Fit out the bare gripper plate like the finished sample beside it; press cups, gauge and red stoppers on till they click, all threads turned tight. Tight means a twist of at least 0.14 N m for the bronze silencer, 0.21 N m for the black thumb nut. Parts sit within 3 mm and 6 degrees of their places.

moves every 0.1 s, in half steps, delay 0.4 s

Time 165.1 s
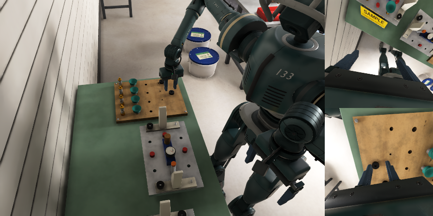C546 R516715494499600500404499472038e553610536 L565641323499600500459500591110e623611281

hold
hold
hold
hold
R500514500501498499500
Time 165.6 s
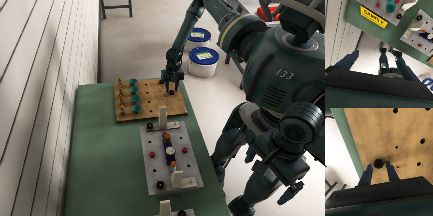C546 R517722497499600500403499477038e551612535 L565641323500600500459500591110e623611281

R500526500501494499500
R500520500
R500508500
hold
hold
R500500500500500500481
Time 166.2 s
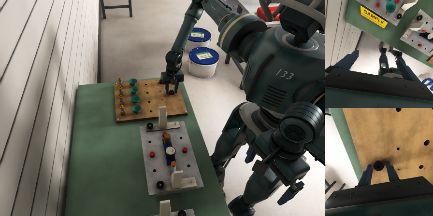C546 R517726497500600501403500474038e549615535 L565641323500600500459500591110e623611281

hold
hold
hold
hold
hold
R501476487500506500500
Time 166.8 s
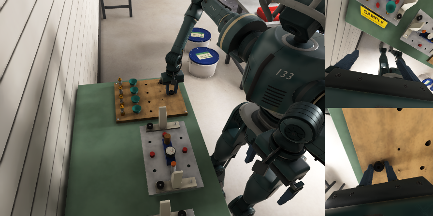C546 R517726497500600501403500474029e549615535 L565641323500600500459500591110e623611281

R501454472500512500500
R502450453500522500500
R502458438500532500500
R501466431500536500500
R500472428500538500500
R502476426500538500500
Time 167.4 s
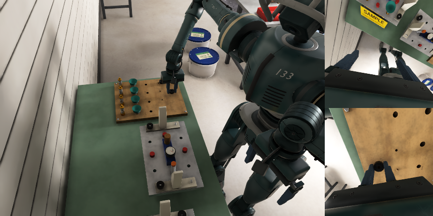C546 R517720493500600501402500481028e551613535 L565641323500600500459500591110e623611281

R503476425500536500500
R502476426500536500500
R502476426500538500500
R503478425499538499500
R502478426499538499500
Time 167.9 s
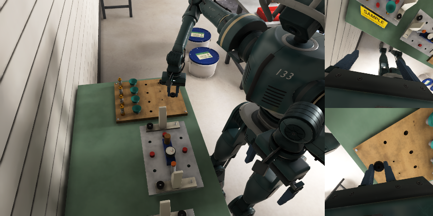C546 R517711475500600501401499513028e545619533 L565641323500600500459500591110e623611281

R502476426500536500500e445540453
R502476426500536500500
R502478426500536500500
R502480426500538500500
R503482425500538500500
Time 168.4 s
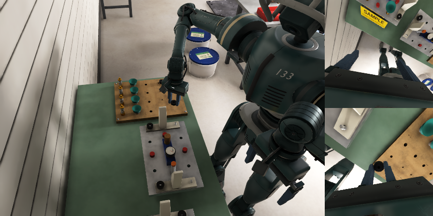C546 R518704452500600500413500550028e529634522 L565641323500600500459500591110e623611281

R502488429500534500500
R500506452499522501500
R500522476499510501500
R502518491
hold
